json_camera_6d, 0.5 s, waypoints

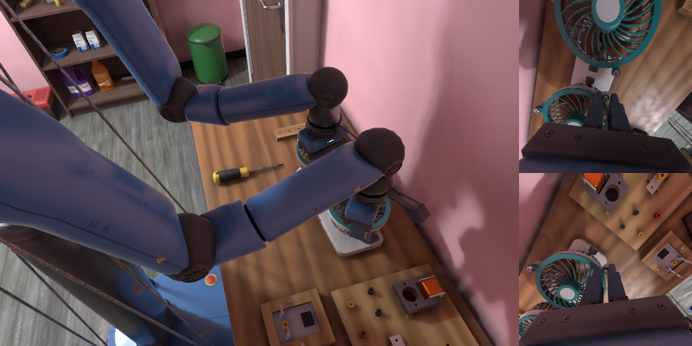R 199 112 703, 8 64 76, -46 70 -54, 14. L 143 -13 814, 8 64 76, -89 40 -24, 15. Base. Camera 768, -8 -64 -76
{"right": {"position": [0.199, 0.112, 0.703], "rotation": [0.884, 0.308, -0.353, -0.461, 0.702, -0.543], "gripper": 0.014}, "left": {"position": [0.143, -0.013, 0.814], "rotation": [0.456, 0.657, -0.600, -0.886, 0.398, -0.237], "gripper": 0.015}, "base": [0.000, 0.000, 0.000]}

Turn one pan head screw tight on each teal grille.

{"right": {"position": [0.199, 0.112, 0.703], "rotation": [0.996, -0.076, -0.043, 0.031, 0.762, -0.647], "gripper": 0.000}, "left": {"position": [0.142, -0.013, 0.813], "rotation": [0.831, 0.378, -0.408, -0.550, 0.667, -0.502], "gripper": 0.000}, "base": [0.000, 0.000, 0.000]}
